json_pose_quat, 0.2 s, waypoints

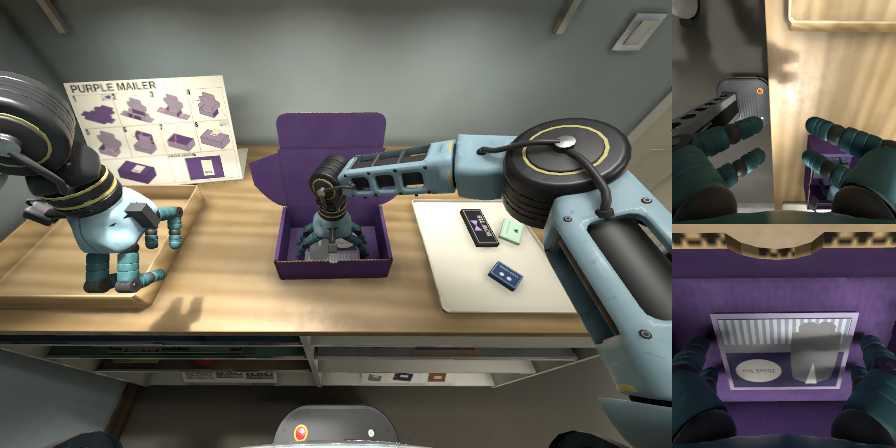R 485 10 12, 0 0 -100, -3 100 0, 112, tips 19 -81 121, 19 82 121, -19 82 121, -19 -81 121. L 330 270 191, 0 -1 -100, 100 0 0, 36, tips 19 26 111, 19 -26 111, -19 -26 111, -19 26 111. Base. Head 0 49. Camera 132 2 510, 66 0 -75, 0 -100 0
{"right": {"position": [0.485, 0.010, 0.012], "rotation": [0.001, 0.013, -1.000, -0.002], "gripper": 0.112, "thumb": [0.019, -0.081, 0.121], "index": [0.019, 0.082, 0.121], "middle": [-0.019, 0.082, 0.121], "ring": [-0.019, -0.081, 0.121]}, "left": {"position": [0.330, 0.270, 0.191], "rotation": [0.003, 0.709, 0.705, -0.004], "gripper": 0.036, "thumb": [0.019, 0.026, 0.111], "index": [0.019, -0.026, 0.111], "middle": [-0.019, -0.026, 0.111], "ring": [-0.019, 0.026, 0.111]}, "base": [0.000, 0.000, 0.000], "head": [0.000, 0.849]}

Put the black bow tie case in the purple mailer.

{"right": {"position": [0.485, 0.010, 0.015], "thumb": [0.019, -0.082, 0.121], "ring": [-0.019, -0.082, 0.121]}, "left": {"thumb": [0.019, 0.027, 0.111], "index": [0.019, -0.027, 0.111], "middle": [-0.019, -0.027, 0.111], "ring": [-0.019, 0.026, 0.110]}, "head": [-0.002, 0.847]}
